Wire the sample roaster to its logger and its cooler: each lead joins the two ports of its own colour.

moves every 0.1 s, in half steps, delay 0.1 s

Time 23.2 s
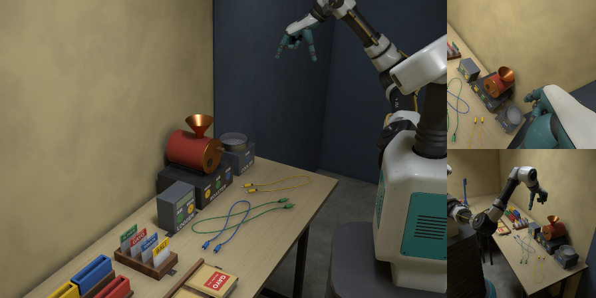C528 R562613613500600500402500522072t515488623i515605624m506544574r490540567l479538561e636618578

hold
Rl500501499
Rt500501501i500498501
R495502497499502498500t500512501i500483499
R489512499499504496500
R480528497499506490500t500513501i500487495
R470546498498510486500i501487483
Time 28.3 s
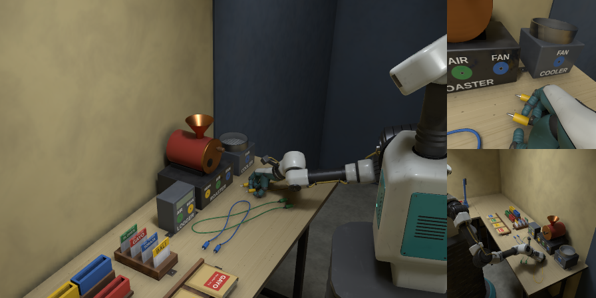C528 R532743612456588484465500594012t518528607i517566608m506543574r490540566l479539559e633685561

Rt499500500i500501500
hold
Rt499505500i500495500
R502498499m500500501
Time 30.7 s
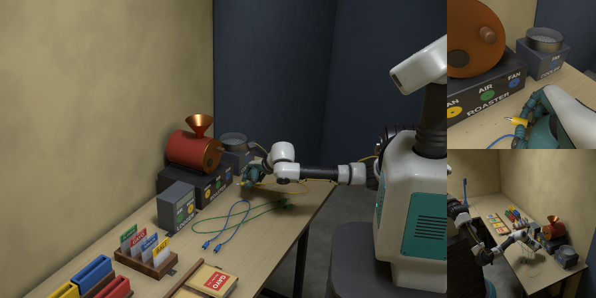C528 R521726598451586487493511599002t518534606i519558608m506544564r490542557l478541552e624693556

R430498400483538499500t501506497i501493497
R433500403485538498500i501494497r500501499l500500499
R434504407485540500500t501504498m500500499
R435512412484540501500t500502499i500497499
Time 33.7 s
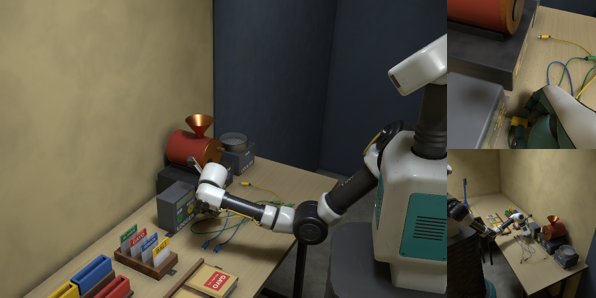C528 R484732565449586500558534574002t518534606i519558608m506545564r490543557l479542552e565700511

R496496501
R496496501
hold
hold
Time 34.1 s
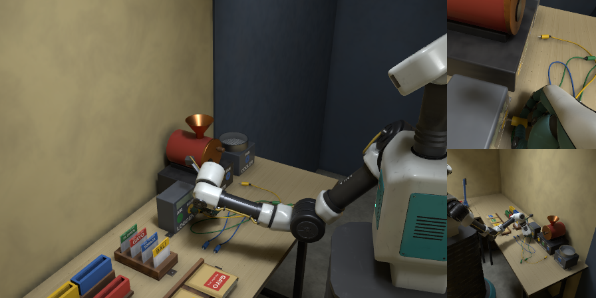C528 R483732565449586500558534574002t518534606i519558608m506545564r490543557l479542552e564698512

hold
R496496499502500499500t501506497i501493496m500500501r500499501l500499501
R492496502t502510495i502489493
R490494501t502512493i502488492m500500499r500500499
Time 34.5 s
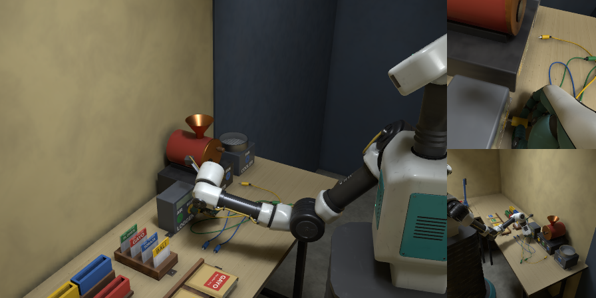C528 R483732566449586501558534574002t517534606i519558608m506545565r490543557l479541552e563698512

R488494503t503515492i503486491l500501499
R488492501t503518490i503484490
R486492502t503520488i504481488m500500499r500501499
R484490501t504522486i504479485
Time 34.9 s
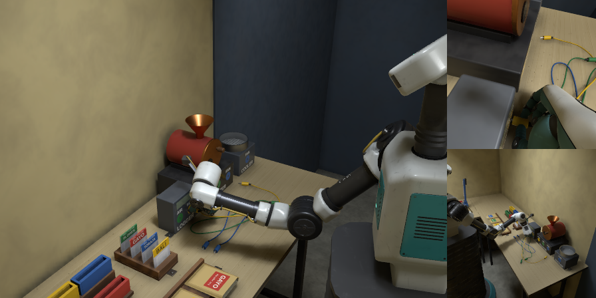C528 R481731566450587501559533574001t517534606i519557607m506545564r490542557l478542552e562697513

R480488502t505524483i505477482
R478488502t506525483i506476481
R476486503501498502500
Rt505524483
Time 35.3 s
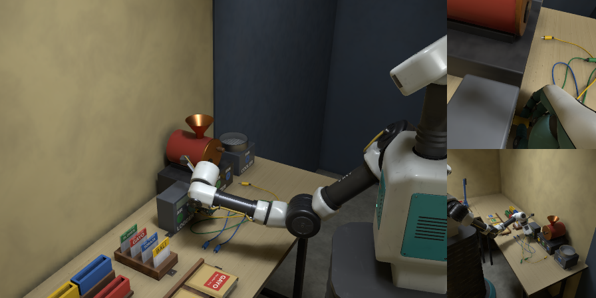C528 R480732566450587501559533573001t516536605i518558607m506545563r490543556l478542551e560695513

hold
hold
R482490503
R483492505501498504500
hold
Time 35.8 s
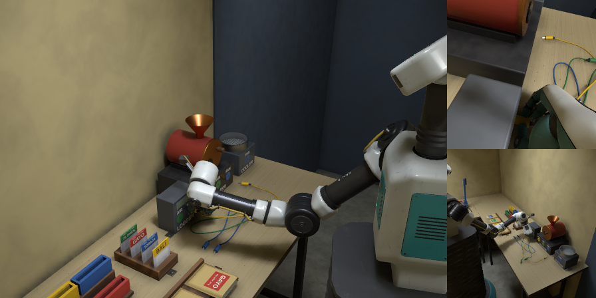C528 R479731566450587501559533574000t515537605i518559608m506545563r490543556l478542551e559695513

hold
R488492501
R492494500
R496494501
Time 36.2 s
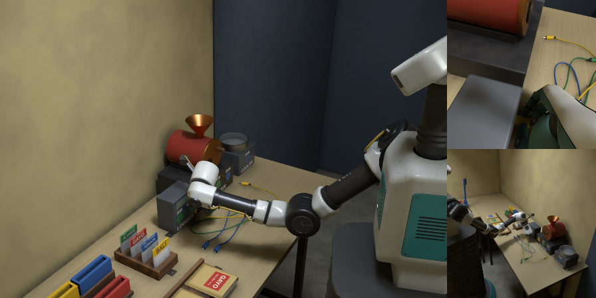C528 R479731566449586500558534574000t515537605i518559608m506545563r490543556l478542551e560695513

R502494499
R506494498
R508494498
R508494498
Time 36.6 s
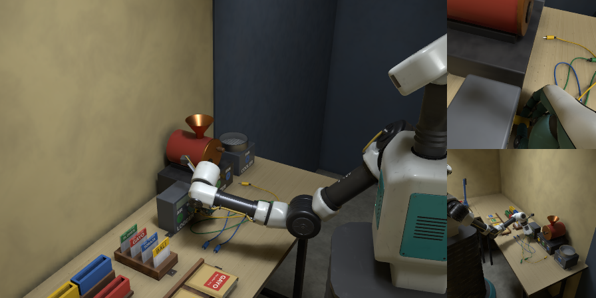C528 R479732566449586500557534574000t516537605i518559608m506545563r490543556l478542551e561696513

hold
hold
R503494497
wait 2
Rt504524481
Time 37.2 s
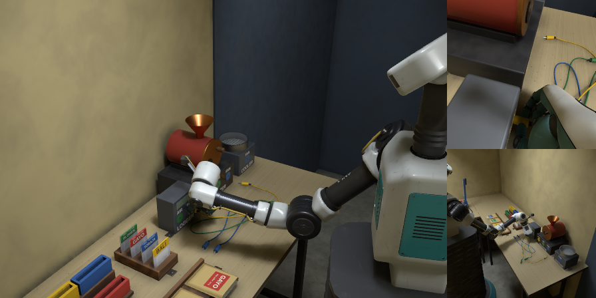C528 R480731566449586500557534575000t517537606i518559608m506545563r490543556l478542551e561696513

Rt503516490i504483490
R508494498t501503499i501496499
R510494499t500498500i500501500
Rt500496500i500504500
Rt500493499i499508499m500500502r500499501l500499501
Rt500493499i499508499m500499506r500500503
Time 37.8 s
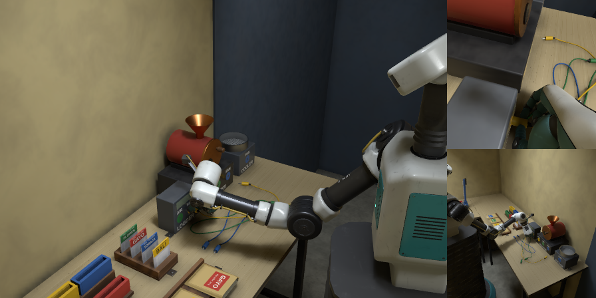C528 R481731567449586500558534574004t517534606i518560608m506545563r490543556l478542551e562697513

Rt500496500i499504500m500498507r500499504l501498504
Rm500499507r500499503l501498506
Rt501500501m500500505r500497504
Ri500499500r500498504l500500504
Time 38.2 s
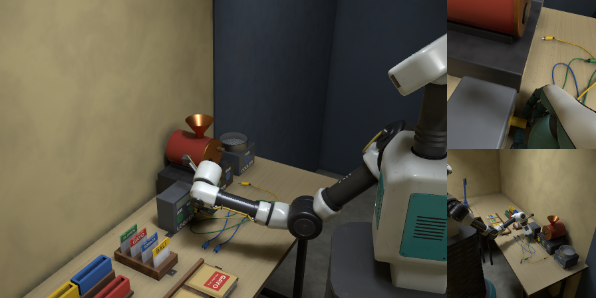C528 R481731567449586500558534574012t517527606i517567608m506543570r490542560l478539555e562697513

R503494497m500501502r500498503
R506488498r500500502
R510482499m500500501r500500502
R520474503502498501500
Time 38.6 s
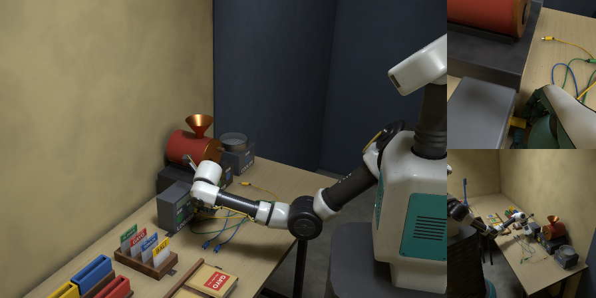C528 R481731566449586500558534574012t517527607i517566608m506544574r490540564l478539559e562697513

R538470508504496499500
R558466514508492498500
R576470524510488497500
R587480542512486499500
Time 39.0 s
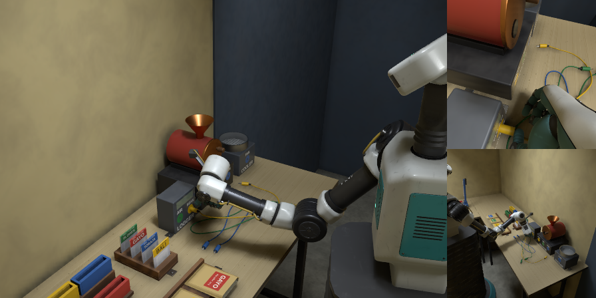C528 R488725568449586501556532577012t517527607i517566608m506543574r490540565l478539559e567700514

R587488563514484498500
R581496581515484496500
R573498594513484496500
R569500601513484496500
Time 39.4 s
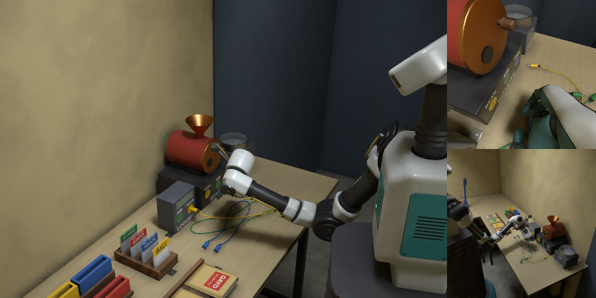C528 R505723580451587504547523585012t517527607i517566608m506543574r490540565l478539559e584707525

R570500605513484496500
R567502603513486496500
R562506599514486498500
R556514592516484498500
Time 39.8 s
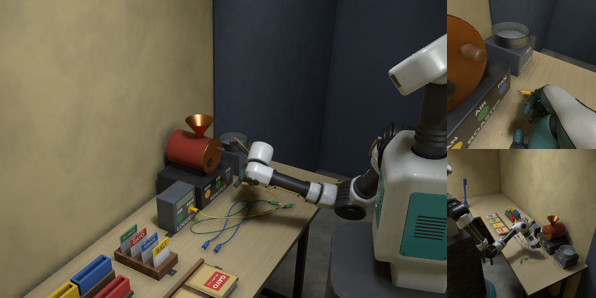C528 R519724601453588506538514591012t517527607i517566608m506543574r490540565l478539559e604702545

R547524578513484496500
R534532561513486496500
R523532543512488499500
R512526528508492500500
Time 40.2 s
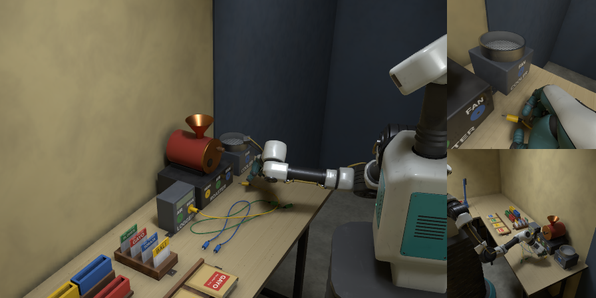C528 R530729619454588510528504596012t517527607i517566608m506543574r490540565l478539559e619693556

R506514515506496498500
hold
hold
hold
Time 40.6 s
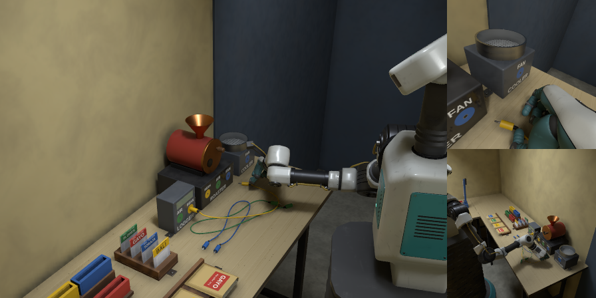C528 R532734623455588511524500597012t517527607i517566608m506543574r490540565l478539559e620693556

hold
hold
R498498499
hold
hold
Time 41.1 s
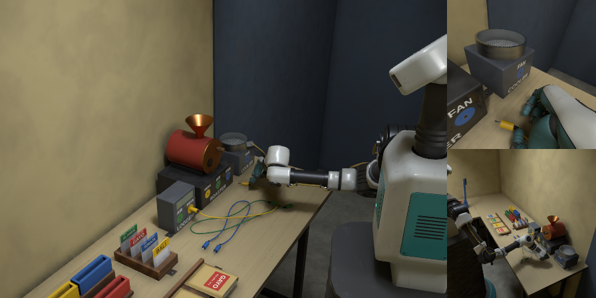C528 R531734623455588512524500597012t517527607i517566608m506543574r490540565l478539559e620693556

hold
R493502498500498500500
R487510499500496500500
R480520504500494500500
R477528507500492500500
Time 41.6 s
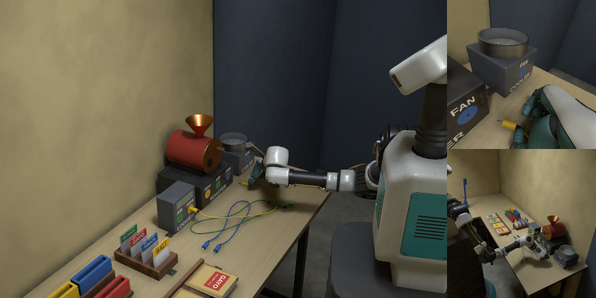C528 R530735623454588511523500597012t517527607i517566608m506543574r490540565l478539559e618695555

R480532504
R490526501
R497516497501498502500
R499506498
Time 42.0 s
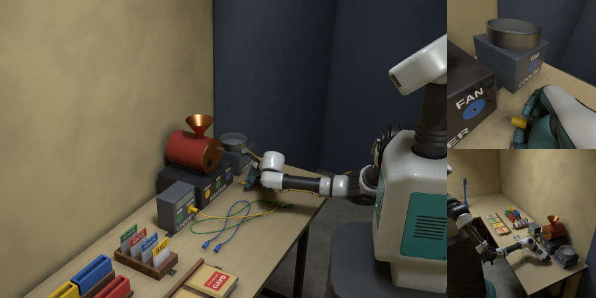C528 R526741624454588509519500598012t517527607i517566608m506543574r490540565l478539559e612697552

R501502498500500500500
hold
Rt500501500
hold
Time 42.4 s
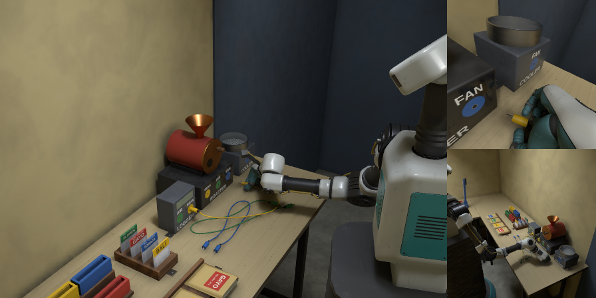C528 R526743624454588509518500598012t518528606i517566608m506543574r490540565l478539559e612698551

hold
Rt499500500
R501496498t500505500i501495500
R501494498
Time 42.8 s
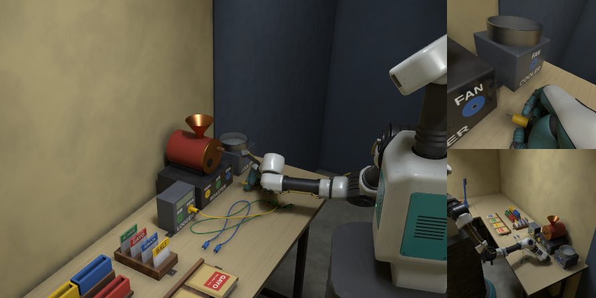C528 R526743624454588509519500598012t518528606i517566608m506543574r490540565l478539559e612698551

Ri501495500
R499494498i500495500
Rt500501500i500495500
R499498498t500502500i501495500
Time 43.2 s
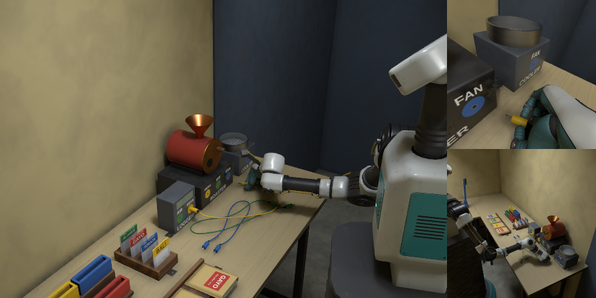C528 R526742624454588509519500598004t518533607i518560608m506543574r490540565l478539559e612698551

Rt500500499i500498499
Rt500504497i501496497m500500498r500501498l501500498
Rt501507495i501493495m500500497r500500497
Rt501508496m500500497l501500497
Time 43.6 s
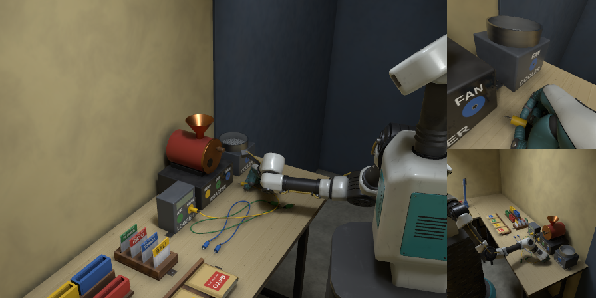C528 R526742624454588509519500598003t518533606i518558608m506543574r490540565l478539559e612698551

Rt501508497i502491496m500500497r500500497
Rm500500497r500500497l500500498
R501488498m500500497r500500497l500500498
R501478496m500500497r500500497l500501498
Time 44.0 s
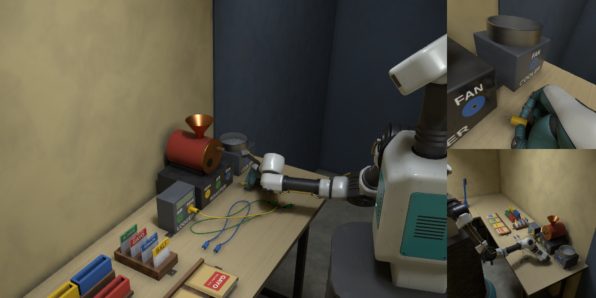C528 R526743624454588509519500598001t518534606i520557608m506544570r490540561l479540556e612698551

R501462483500504500500
R499446467500508500500m500500497r500501498l500501498
R495434445500512500500
R487432427500516500500m500500497r499501498l500501498
